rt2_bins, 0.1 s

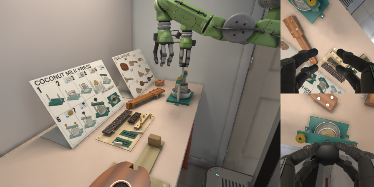R 465 -79 224, 0 0 -100, 22 -98 0, 31, tips 19 -22 147, 18 25 147, -18 24 147, -18 -24 147. L 535 133 270, 0 0 -100, -68 74 0, 36, tips 19 26 147, 18 -26 147, -18 -26 146, -18 26 146. Base. Camera 319 880 440, 38 -84 -40, -91 -41 -1

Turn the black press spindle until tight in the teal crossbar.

0 128 128 128 128 128 100 222 128 131 126 128 120 125 128 119 125 128 137 125 128 128 128 128 128 128 181 128 128 128 128 128 128 128 128 128 128 128 128 128 128 128
